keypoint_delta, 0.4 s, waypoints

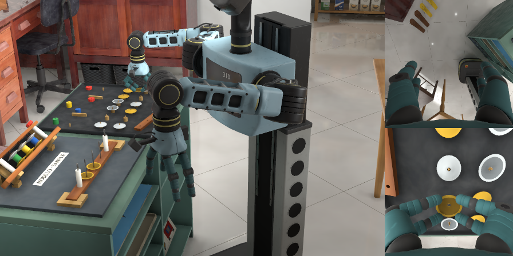R -239 900 2239, 0 100 0, -98 0 21, 19, tips 19 -18 109, 19 18 109, -19 18 110, -19 -18 109. L -67 671 1133, 0 100 0, -50 0 86, 112, tips 19 66 131, 19 -66 131, -19 -66 131, -19 66 131. Base. Camera 947, -1 43 90, 100 2 0

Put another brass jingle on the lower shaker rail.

R483476401486500502516500496t500502499i500497499m500497499r500503499 L500500499500500501500501501 B500500500
